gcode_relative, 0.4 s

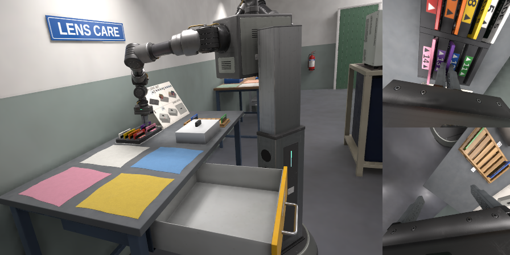R 463 -172 1125, 0 -1 -100, 1 100 -1, 110. L 552 430 899, 0 0 -100, 82 57 0, 5. Base. Camera -895 945 1288, 83 -48 -28, -52 -85 -10

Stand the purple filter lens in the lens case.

T2 G91 G1 X-0.5 Y-0.5 Z-9.7 A0.0 B0.0 C0.0 S0.4
